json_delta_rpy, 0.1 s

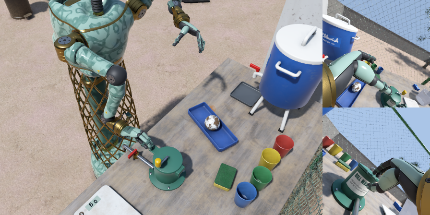R 475 -185 111, 76 7 -65, 65 -1 76, 29, tips 13 18 104, 17 60 105, 4 60 105. L 418 112 389, 38 -87 -31, -91 -40 1, 81, tips 13 10 103, 18 -89 104, 3 -89 105. Camera 915 -626 1083, -42 49 -76, 76 65 0

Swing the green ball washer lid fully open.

{"right": {"position": {"x": 9.9, "y": 0.3, "z": 0.0}, "rotation": {"roll": -1.2, "pitch": -1.1, "yaw": -0.6}}}
